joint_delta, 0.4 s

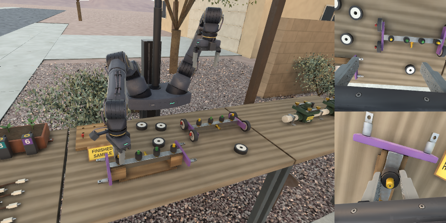R joints 11 62 -5 40 -16 73 -121, 652 -364 99, 0 -1 -100, -93 -36 0, 32. L joints -28 19 1 76 -18 96 29, 430 113 408, 0 0 -100, 0 100 0, 110. Torso joints 592. Base. Camera 1260 -419 641, -82 34 -47, 35 93 6

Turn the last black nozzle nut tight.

R497504490493509504560468 L500501500499500500500500 B500500500
